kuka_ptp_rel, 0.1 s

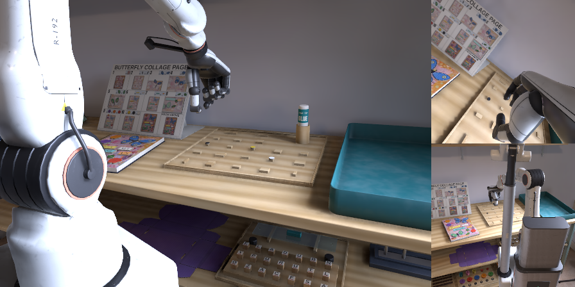R joints -20 1 114 -5 32 -12, 583 225 144, 0 1 -100, 93 38 0, 24, tips 23 35 155, 24 98 157, 9 62 105, -14 57 94, -30 56 84. Torso joints 401. Base. Camera -88 -465 353, 69 66 -31, 68 -73 -4

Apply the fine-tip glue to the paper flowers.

PTP_REL {A1 2.04, A2 2.36, A3 -3.22, A4 0.96, A5 1.66, A6 -3.16}
GRIP(24.1)
